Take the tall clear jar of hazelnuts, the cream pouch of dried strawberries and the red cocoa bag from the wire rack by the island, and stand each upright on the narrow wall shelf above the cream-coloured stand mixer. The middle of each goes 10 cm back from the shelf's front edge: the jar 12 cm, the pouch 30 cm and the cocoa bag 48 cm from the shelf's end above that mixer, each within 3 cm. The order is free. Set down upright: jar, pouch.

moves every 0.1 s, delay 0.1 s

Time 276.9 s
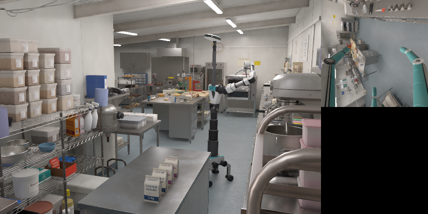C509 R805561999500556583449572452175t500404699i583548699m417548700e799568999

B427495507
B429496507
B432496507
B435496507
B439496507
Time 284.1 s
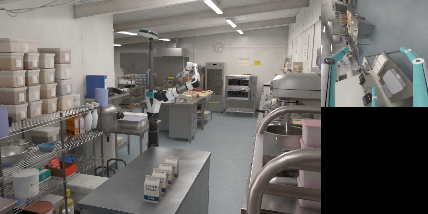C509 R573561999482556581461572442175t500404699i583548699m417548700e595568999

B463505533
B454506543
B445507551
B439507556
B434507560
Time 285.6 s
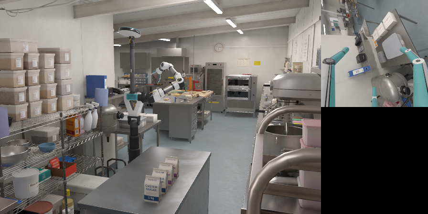C509 R473561999447556564492572431175t500404699i583548699m417548700e555568999

B494500499
B488500499
B481500500
B473500500
B467501500
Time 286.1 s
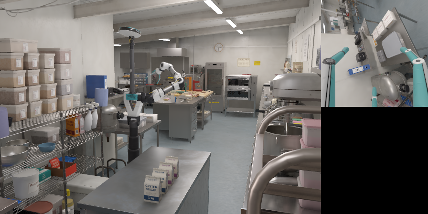C509 R471561999446556564492572431175t500404699i583548699m417548700e552568999

B461501500
B456500500
B451500500
B446500500
B441500500
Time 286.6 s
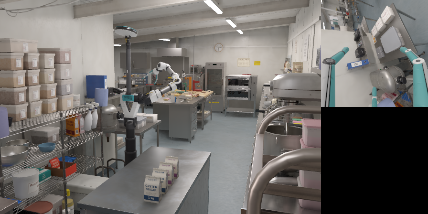C509 R462561999447556564492572431175t500404699i583548699m417548700e544568999

B437500500
B434500500
B431500500
B429501500
B427501500
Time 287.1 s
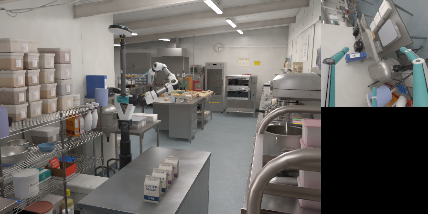C509 R449561999446556564492572431175t500404699i583548699m417548700e531568999

B425500500
B424500500
B424500500
B425501500
B426500500
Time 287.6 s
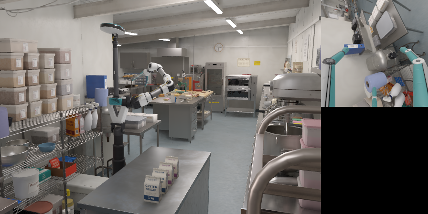C509 R435561999447556564492572431175t500404699i583548699m417548700e517568999

B428501500
B430500500
B432501500
B435500500
B439500500
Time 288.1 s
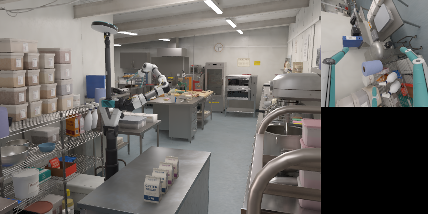C509 R423561999447556564492572431175t500404699i583548699m417548700e504568991

B443500500
B448501500
B453500500
B459500500
B464500500
